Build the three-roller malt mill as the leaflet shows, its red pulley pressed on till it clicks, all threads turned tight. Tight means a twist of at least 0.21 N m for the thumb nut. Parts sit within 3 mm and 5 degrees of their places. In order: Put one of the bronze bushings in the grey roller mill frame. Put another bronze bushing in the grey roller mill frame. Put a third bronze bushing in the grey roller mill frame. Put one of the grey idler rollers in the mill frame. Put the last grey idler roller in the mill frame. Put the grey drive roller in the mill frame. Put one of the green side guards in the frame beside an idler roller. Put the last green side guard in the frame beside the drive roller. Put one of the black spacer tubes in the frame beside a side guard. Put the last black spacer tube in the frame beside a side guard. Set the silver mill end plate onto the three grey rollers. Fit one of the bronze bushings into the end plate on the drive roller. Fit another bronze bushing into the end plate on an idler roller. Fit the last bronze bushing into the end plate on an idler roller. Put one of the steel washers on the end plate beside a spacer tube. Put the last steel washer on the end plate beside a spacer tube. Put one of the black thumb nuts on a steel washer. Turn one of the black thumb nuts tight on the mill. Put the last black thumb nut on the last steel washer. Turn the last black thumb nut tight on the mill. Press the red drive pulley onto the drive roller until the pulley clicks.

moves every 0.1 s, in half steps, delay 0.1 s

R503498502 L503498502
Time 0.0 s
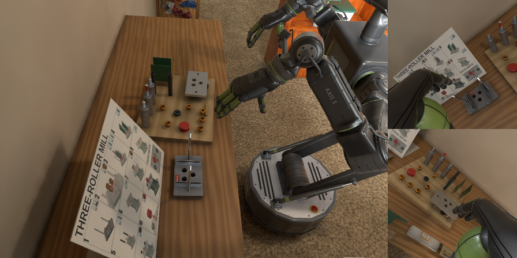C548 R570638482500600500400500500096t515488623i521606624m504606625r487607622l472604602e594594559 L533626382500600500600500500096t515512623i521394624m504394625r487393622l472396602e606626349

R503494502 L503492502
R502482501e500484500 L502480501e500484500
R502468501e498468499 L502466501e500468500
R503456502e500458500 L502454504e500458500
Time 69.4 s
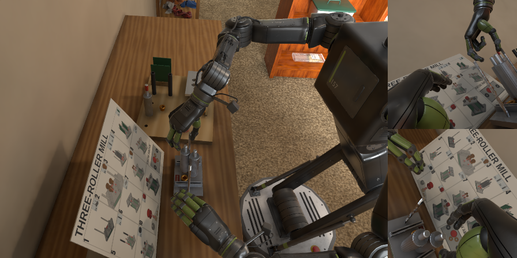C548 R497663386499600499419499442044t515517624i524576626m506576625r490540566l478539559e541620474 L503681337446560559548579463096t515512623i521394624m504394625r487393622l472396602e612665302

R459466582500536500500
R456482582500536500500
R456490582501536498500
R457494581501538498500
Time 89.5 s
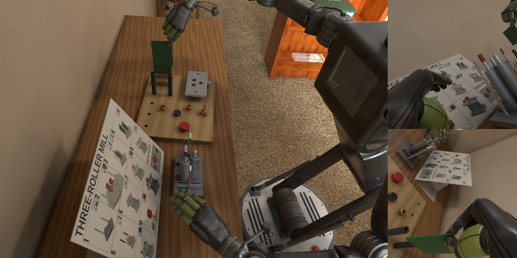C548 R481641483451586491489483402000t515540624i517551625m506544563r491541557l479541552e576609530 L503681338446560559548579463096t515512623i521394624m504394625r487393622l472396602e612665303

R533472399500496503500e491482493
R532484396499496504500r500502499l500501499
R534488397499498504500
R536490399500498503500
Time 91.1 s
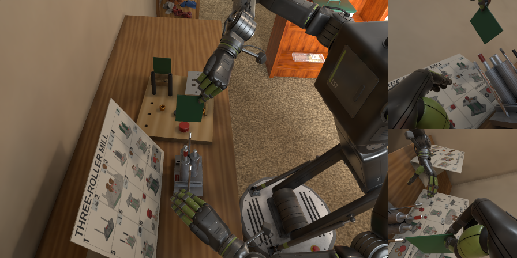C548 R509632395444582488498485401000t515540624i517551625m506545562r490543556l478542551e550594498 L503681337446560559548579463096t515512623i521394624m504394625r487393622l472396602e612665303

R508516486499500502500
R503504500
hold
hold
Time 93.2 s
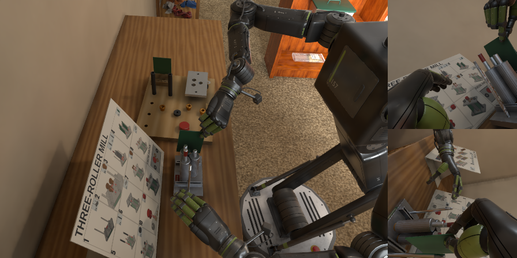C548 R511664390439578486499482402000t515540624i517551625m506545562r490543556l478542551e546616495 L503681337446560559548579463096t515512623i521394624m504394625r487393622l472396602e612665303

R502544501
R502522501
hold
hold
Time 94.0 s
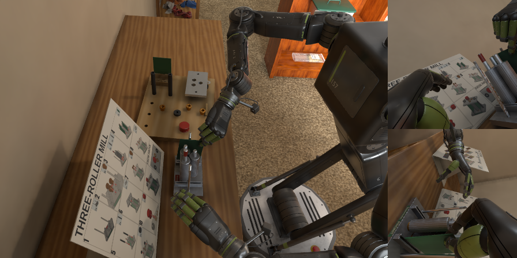C548 R511672390439578486499482402000t515540624i517551625m506545562r490543556l478542551e547623495 L503681337446560559548579463096t515512623i521394624m504394625r487393622l472396602e612665303

R502508501
R502508501
R502508501
R502508501
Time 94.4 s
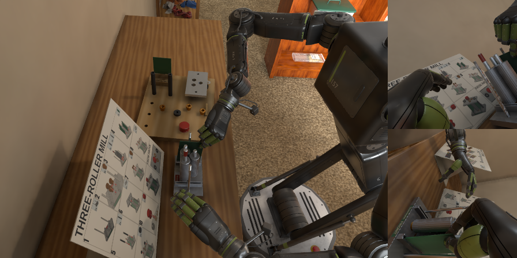C548 R511675389440579487499483402000t515540624i517551625m506545562r490543556l478542551e547624494 L503681337446560559548579463096t515512623i521394624m504394625r487393622l472396602e612665303

hold
hold
hold
hold
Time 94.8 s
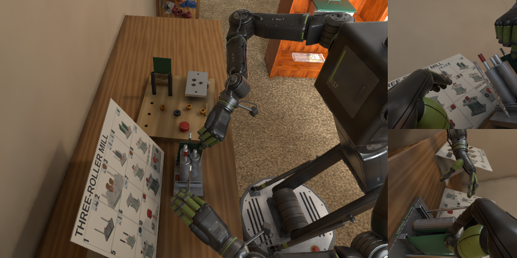C548 R511676389440579487499482402000t515540624i517551625m506545562r490543556l478542551e547625494 L503681337446560559548579463096t515512623i521394624m504394625r487393622l472396602e612665303

R506498502
R509498502500498500500
R506498502500498497500
R500498503499500494500
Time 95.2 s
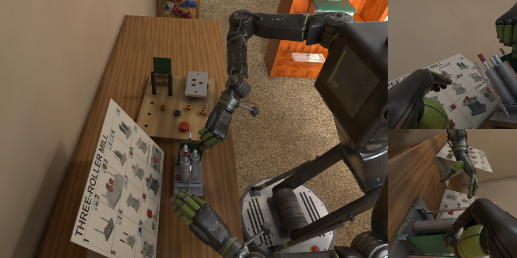C548 R512676389440579486500482402000t515540624i517551625m506545562r490543556l478542551e547625494 L503681337446560559548579463096t515512623i521394624m504394625r487393622l472396602e612665303

R496500502501500493500
R494500501500500490500
R493500502500500490500
R493502502501500493500
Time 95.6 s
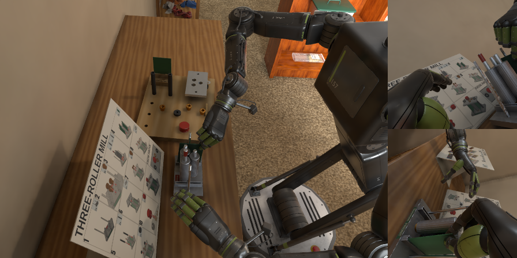C548 R511676389445583486499483402000t515540624i517551625m506545562r490543556l478542551e546623493 L503681337446560559548579463096t515512623i521394624m504394625r487393622l472396602e612665303

R496502502
R497502500
R499504502
R500504503t503518493i504481491
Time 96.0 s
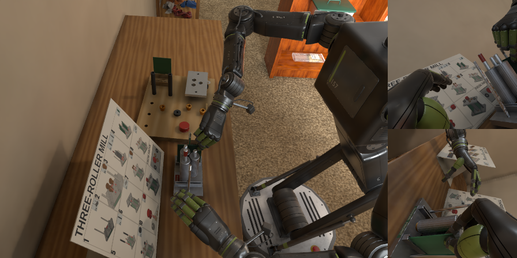C548 R510678389447584486498483401000t515540624i517551625m506545562r490543556l478542551e546621493 L503681337446560559548579463096t515512623i521394624m504394625r487393622l472396602e612665303

Rt501506498i501493498
Rt500499500i500501500
Rt500497500i500503500
Rt500495500i499505500
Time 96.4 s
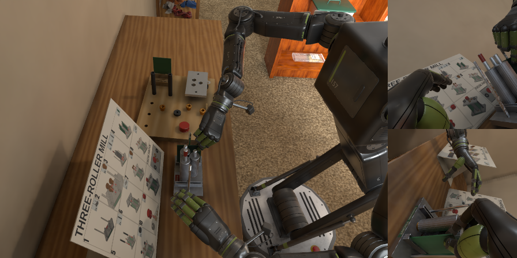C548 R509678389447584486498483401000t515537624i517552626m506545562r490543556l478542551e546622493 L503681337446560559548579463096t515512623i521394624m504394625r487393622l472396602e612665303

Rt500494500i498514501m500499505r500498504l500498503
Rt501494500i498517500m500499506r500499503l501497505
R502498501t500499500i499508499m500501507r500498507l500499503
Ri500500499m500500506r500500504l501499505
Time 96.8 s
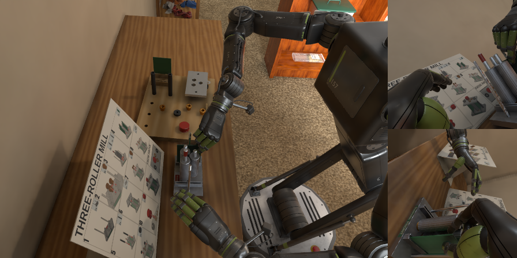C548 R509678390447584487498483401008t515531624i515564626m506544567r490542559l478540554e546622493 L503681337446560559548579463096t515512623i521394624m504394625r487393622l472396602e612665303

Rm500499505r500499503
Ri500497500m500499504r500500502l501499504
Rr500500502
Rr500500502
Rr500500502l500500501
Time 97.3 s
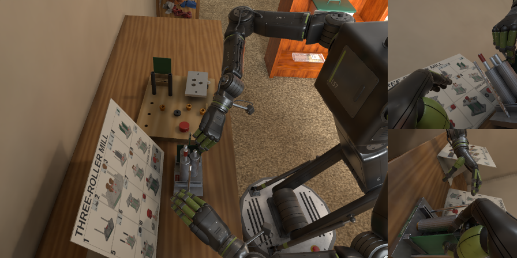C548 R509678389447584486498483401005t515532624i515561626m507544574r490541565l479539559e546622492 L503681337446560559548579463096t515512623i521394624m504394625r487393622l472396602e612665303

hold
R502494501r500499501
R502474501
R501452506t500496500i499504499
R497438523
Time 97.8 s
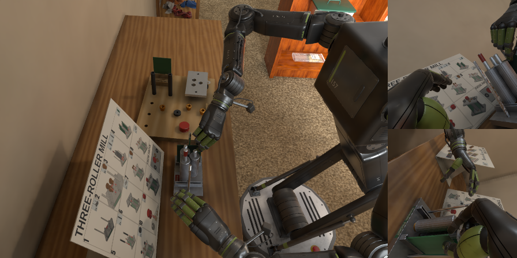C548 R509674389447584486498483401005t515532624i515561626m507544574r490540566l479539560e546620493 L503681337446560559548579463096t515512623i521394624m504394625r487393622l472396602e612665303

R492436547498502499500i500504500
R485452575
R479472595500502497500e536450561
R476486603e542452563
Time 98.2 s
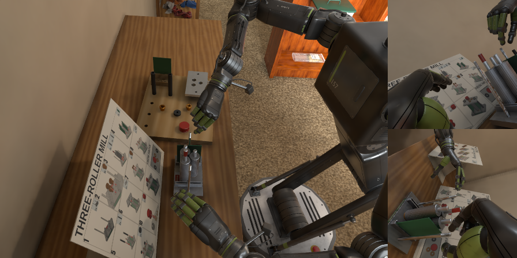C548 R506663401448584487497482402011t515529624i515565625m507544574r490540566l479539560e549610501 L503681337446560559548580463096t515512623i521394624m504394625r487393622l472396602e612665303

R476492603501502498500e544458557
R474494602
R474496602501502498500
R476494603500504497500
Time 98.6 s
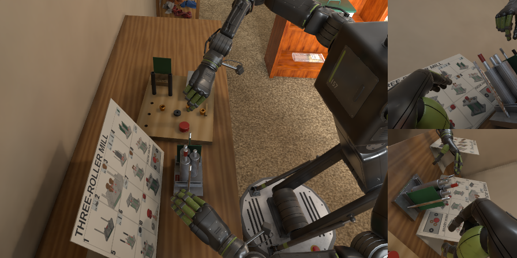C548 R500662424448585487496483402011t515529624i515565626m507544574r490540566l479539560e559601515 L503681338446560559548579463096t515512623i521394624m504394625r487393622l472396602e612665303

R477498601
R477498601
R476496603501502498500
R477496601e535524527
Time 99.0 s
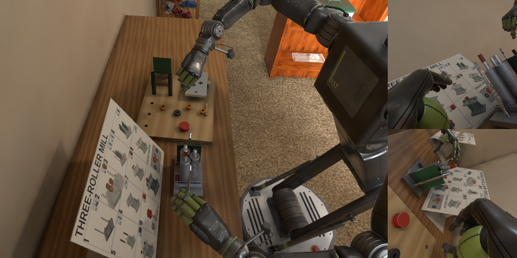C548 R494662447449585488493482402011t515529624i515565626m507544574r490540566l479539560e570605526 L503681338446560559548579463096t515512623i521394624m504394625r487393622l472396602e612665303

R477496601500502500500e531514522
R477496601500502500500e525512517
R477496601501502498500e517510511
R477496601501502498500e508506506
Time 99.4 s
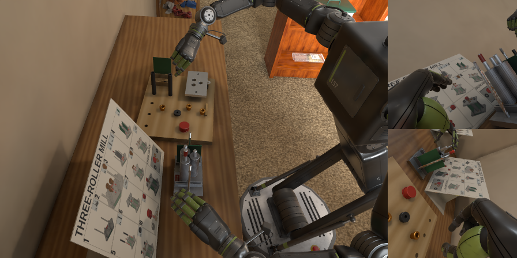C548 R489661469450586489491482402011t515529624i515565626m507544574r490540566l479539560e577609531 L503681338446560559548579463096t515512623i521394624m504394625r487393622l472396602e612665303

R476496600500502497500
R476498600
R477502598501502498500
R476510596501504498500
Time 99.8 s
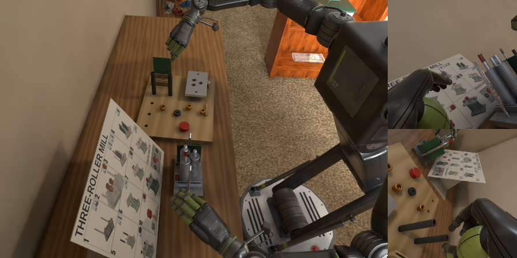C548 R482661492451587489490482402011t515529624i515565626m507544574r490540566l479539560e579611532 L503681338446560559548579463096t515512623i521394624m504394625r487393622l472396602e612665303

R478522587
R489532557
R496534525
R501522506
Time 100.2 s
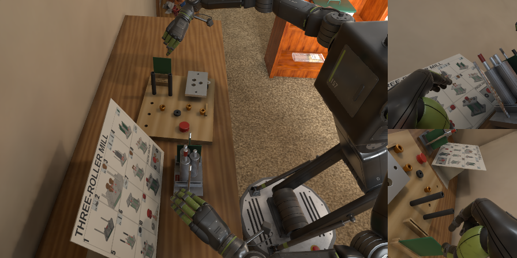C548 R478667508452587490489482402011t515529624i515565626m507544574r490540566l479539560e574615529 L502681338446560559549579463096t515512623i521394624m504394625r487393622l472396602e612665303

hold
hold
hold
hold
hold
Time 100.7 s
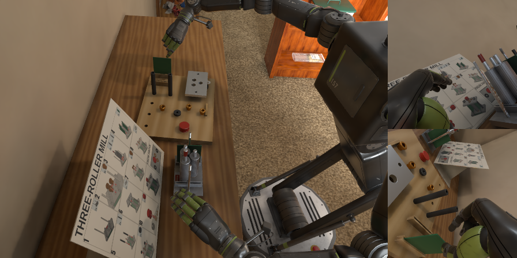C548 R478669508452587490489483402011t515529624i515565626m507544574r490540566l479539560e574616529 L503681338446560559549579463096t515512623i521394624m504394625r487393622l472396602e612665303

R502496497
R502496494
hold
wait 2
R503516500500502500500e497518498
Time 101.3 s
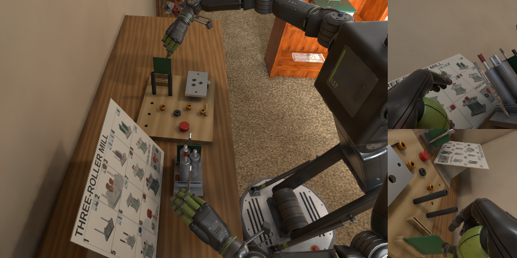C548 R478669508452587490488483402011t515529624i515565626m507544574r490540566l479539560e574616529 L503681338446560559548579463096t515512623i521394624m504394625r487393622l472396602e612665303

R503534500e496526495
R504536498e496526495
R502524497
R503514500
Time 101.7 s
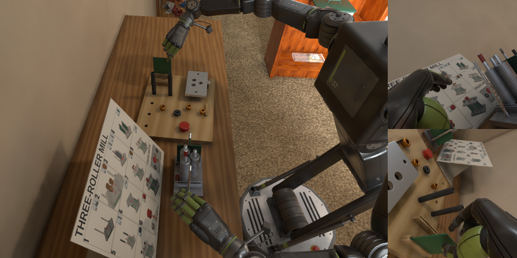C548 R478675508452587491488483402011t515529624i515565626m507544574r490540566l479539560e574620528 L503681338446560559548579463096t515512623i521394624m504394625r487393622l472396602e612665303

hold
hold
Rt500505500i500495500
hold
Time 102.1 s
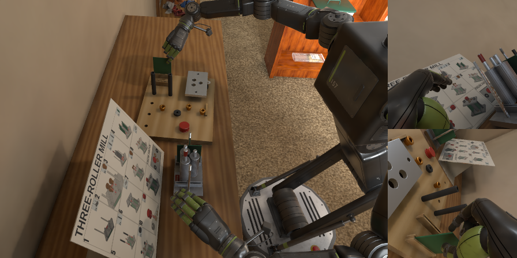C548 R478677508452587491488483402011t515529624i515565626m507544574r490540566l479539560e573621528 L503681338446560559548579463096t515512623i521394624m504394625r487393622l472396602e612665303

Ri500494500
Rt500504500i500494500
Rt500503500i500494500
Rt500503500i501494500
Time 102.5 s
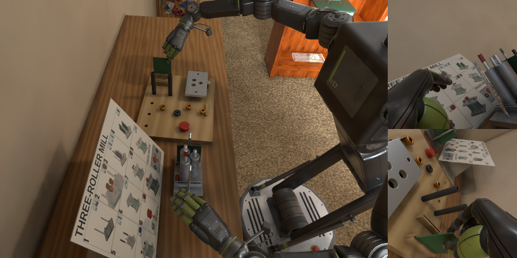C548 R478677508452587491488483402001t515535624i516558626m507544574r490540566l479539560e573621528 L503681338446560559548579463096t515512623i521394624m504394625r487393622l472396602e612665303

Rt500504500i501494499
Rt500504500
Rt500504500
Rt501504498i501495498
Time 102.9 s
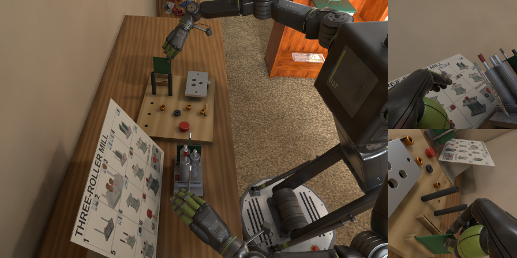C548 R478677508452587491488483402000t515538625i516553626m506544574r490540566l479539560e573621528 L503681338446560559548579463096t515512623i521394624m504394625r487393622l472396602e612665303

Rt502513495i503485494m500500497r500501498l500500498
Rt502522490i504477489r500500497l501500497
Rt503523490i504476488m500500497r500500497
R504492498m500500497r500500497l501501497
R504472498m500500497r500500497
R502446497m500500497r500500497l500500498
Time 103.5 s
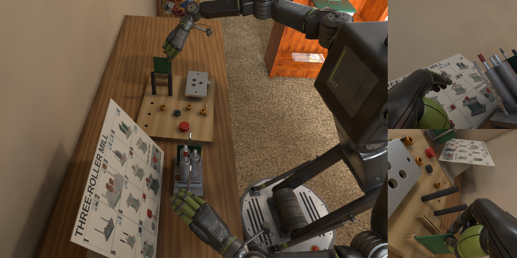C548 R478677508452587491488483402000t515539624i517551625m507544570r490540563l479539557e573621528 L502681338446560559548579463096t515512623i521394624m504394625r487393622l472396602e612665303

R503418492m500500497r500500497l500500498
R505398486
R511398466m500500497r500501497l500501498
R517410442502498501500
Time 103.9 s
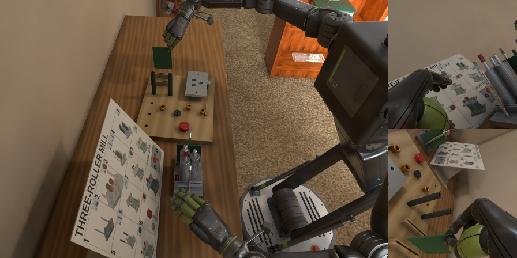C548 R479661506451587491488483402000t515539624i517551625m507544567r490540559l479540554e576616530 L503681338446560559548579463096t515512623i521394624m504394625r487393622l472396602e612665303

R518430421500498503500m500500497l500501498
R522448406500498503500m500501498r499501499e509482507
R524464397e503486502
R525476396499498502500e500490497
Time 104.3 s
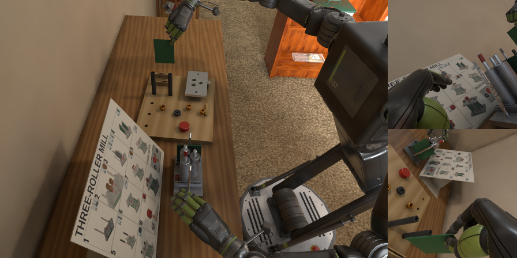C548 R482646490450586491489483402000t515539624i517551625m507544563r490541557l478541552e579611532 L503681338446560559548579463096t515512623i521394624m504394625r487393622l472396602e612665303

R527484394499496502500t504523490r500501499l500501499e492494494
R527482394499498504500e483492489
R528484392500498503500e480488487
R528484392500498503500
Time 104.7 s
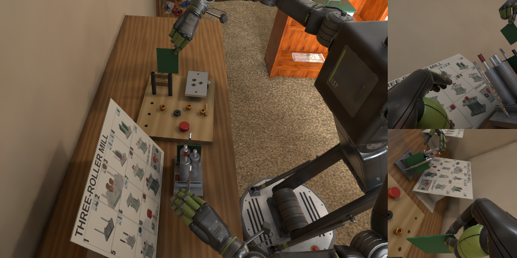C548 R488642467449586490490483402000t515539624i517551625m507545563r490542556l478542551e577609531 L503681338446560559549579463096t515512623i521394624m504394625r487393622l472396602e612665303

R525484393500498503500
R527486394499498502500
R527484394498498503500e457480464
R527484394499498504500e457476461
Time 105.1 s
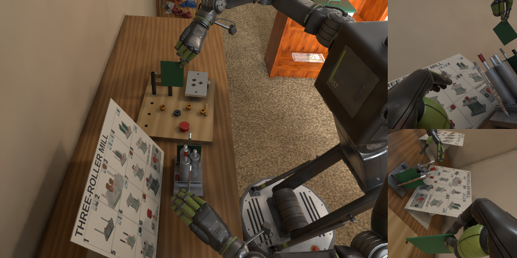C548 R493639444448585490492483402000t515539624i517551625m507545563r490542556l478542551e570606526 L503681338446560559549579463096t515512623i521394624m504394625r487393622l472396602e612665303

R527484394500498503500e451476452
R528484395500498503500e449476442
R527484394500498503500e449476438
R527484394499498502500e450480431
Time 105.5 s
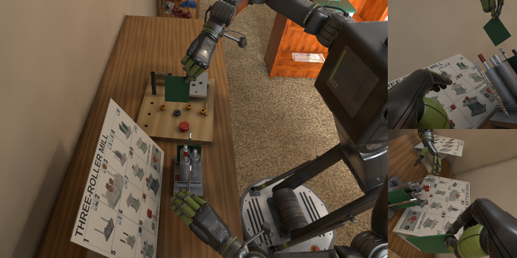C548 R499636420446584489494484402000t515539624i517551625m507545563r490542556l478542551e560600516 L503681338446560559548579463096t515512623i521394624m504394625r487393622l472396602e612665303

R527484397499498502500e454480426
R527486397500498503500
R527486397499498504500
R528488395499498504500
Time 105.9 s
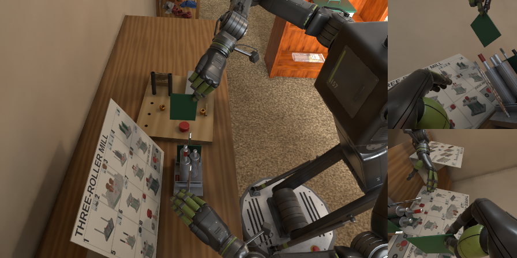C548 R504633397445583489496484401000t515539624i517551625m507545563r490542556l478542551e550596499 L503681338446560559549579463096t515512623i521394624m504394625r487393622l472396602e612665303

R527494397
R525502403500498503500e476494410
R520514429e484502432
R513522460e491512460
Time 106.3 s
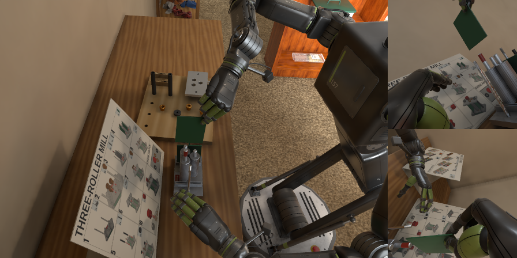C548 R510632374444582488497484401000t515539624i517551625m507545563r490542556l478542551e543594479 L503681337446560559549579463096t515512623i521394624m504394625r487393622l472396602e612665303

R507516485
hold
hold
hold
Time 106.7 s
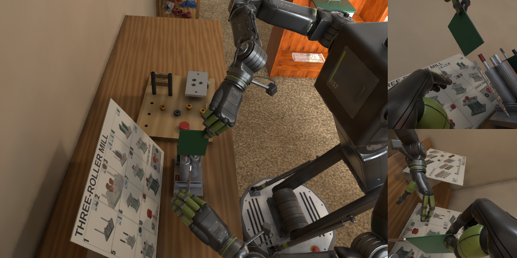C548 R511636368444582488498484401000t515539624i517551625m507545563r490542556l478542551e542596473 L503681337446560559549579463096t515512623i521394624m504394625r487393622l472396602e612665302

hold
hold
R502498504
R502498507
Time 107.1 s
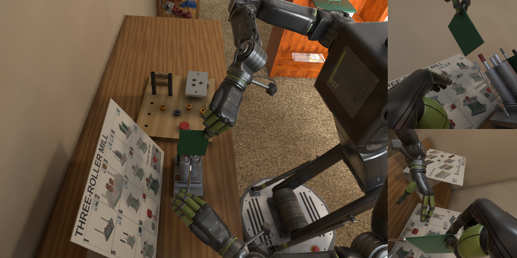C548 R511636368444582488498484401000t515539624i517551625m507545563r490542556l478542551e542596473 L503681337446560559548579463096t515512623i521394624m504394625r487393622l472396602e612665302

hold
hold
hold
R502518504498502506500
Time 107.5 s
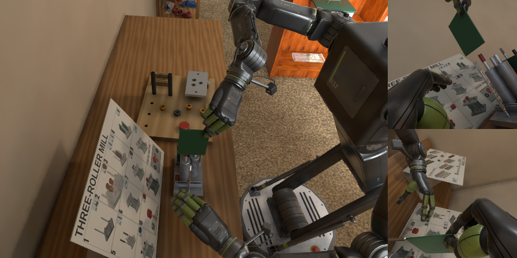C548 R511636368444582488498484401000t515539624i517551625m507545563r490542556l478542551e542596474 L503681337446560559548579463096t515512623i521394624m504394625r487393622l472396602e612665302

R502540504497504510500
R502560504
R502572504
R503578502
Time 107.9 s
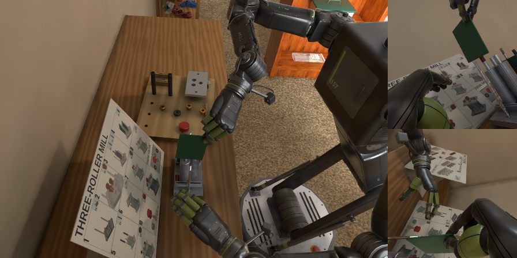C548 R511644369440579488497483402000t515539624i517551625m507545563r490542556l478542551e541602474 L503681337446560559548579463096t515512623i521394624m504394625r487393622l472396602e612665303

R503578502e498552496 Le497498500
R502576501
R500574503t505523489i504478489r500501500
R503562502
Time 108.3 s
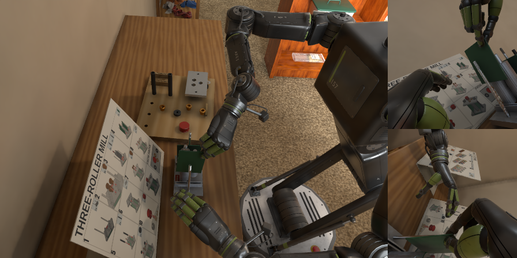C548 R511661369440579488497483402000t515539624i517551625m507545563r490542556l478542551e540614473 L503681337446560559548579463096t515512623i521394624m504394625r487393622l472396602e612664302

R502542504
R503520502
hold
R502496501
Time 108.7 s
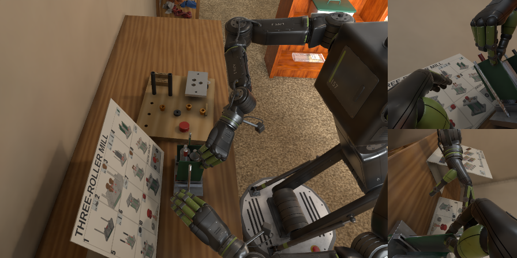C548 R511672369440579488497483402000t515540623i517551625m507545563r490543556l478542551e541623473 L503681337446560559548579463096t515512623i521394624m504394625r487393622l472396602e612665302

hold
hold
hold
R500502503498504503500
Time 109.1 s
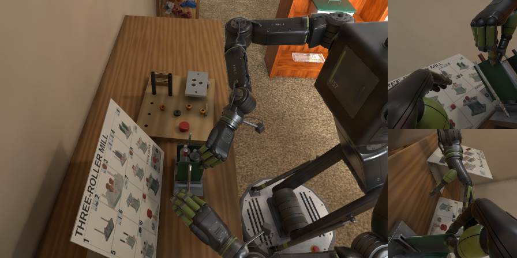C548 R511672369440579488497483402000t515540623i517551625m507545563r490543556l478542551e541623473 L503681337446560559548579463096t515512623i521394624m504394625r487393622l472396602e612665302

R499506502495506504500
R502510501496504502500
R500510503
R503510502
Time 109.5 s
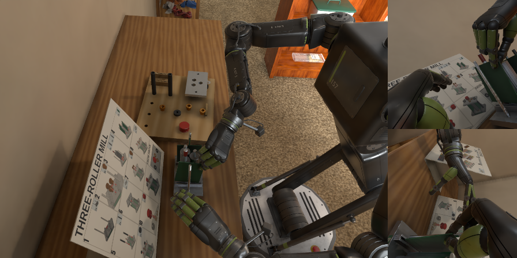C548 R511674368438578488494480402000t515540623i517551625m507545563r490543556l478542551e542626473 L503681337446560559548579463096t515512623i521394624m504394625r487393622l472396602e612665302

R503508502
hold
hold
hold
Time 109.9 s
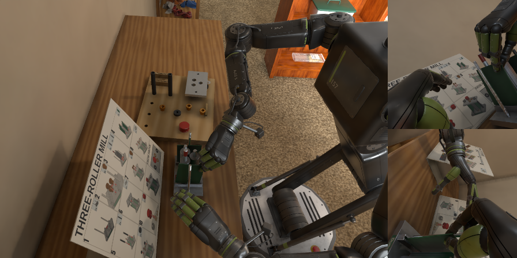C548 R511676368438578488494480402000t515540623i517551625m507545563r490543556l478542551e542628473 L503681337446560559548579463096t515512623i521394624m504394625r487393622l472396602e612665302

R506498502
R509500502497502500500
R508500503498502499500
R502498504499500494500
R496496502500500490500
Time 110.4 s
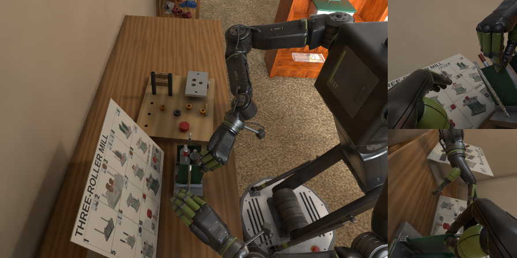C548 R512676369439578488493480402000t515540623i517551625m507545563r490543556l478542551e542629473 L503681337446560559548579463096t515512623i521394624m504394625r487393622l472396602e612665302

R492498501500500490500
R492500501499500492500
R493500502501500493500
R495502504501500496500e496486495
